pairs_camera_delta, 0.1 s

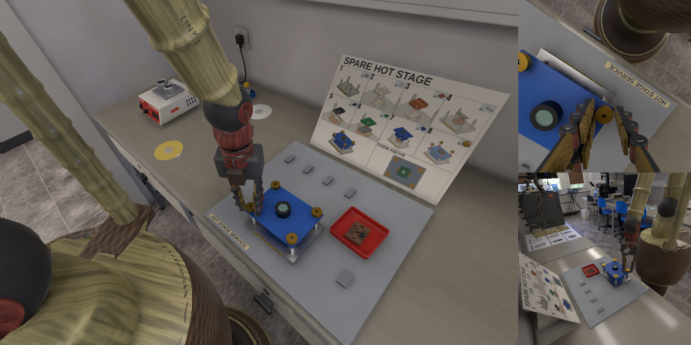R -23 78 625, 11 68 73, -98 -4 18, 28. Base. Camera 615, -10 -68 -73

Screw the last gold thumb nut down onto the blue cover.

position x=+0 y=-1 z=+0 rotation rx=+0.0 ry=-0.1 rz=+0.1 grip=+21 | base forward=+0 left=+0 turn_left=+0.0
